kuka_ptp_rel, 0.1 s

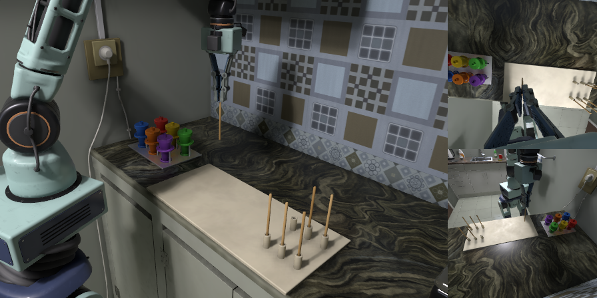R joints 39 20 22 90 -7 72 -17, 482 -189 287, 0 0 -100, 0 -100 0, 4. Torso joints 390. Base. Camera -378 -642 560, 81 41 -42, 46 -89 2

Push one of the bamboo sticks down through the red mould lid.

PTP_REL {A1 -2.61, A2 0.57, A3 0.45, A4 -0.81, A5 -0.50, A6 0.39, A7 3.10}
GRIP(0.0)
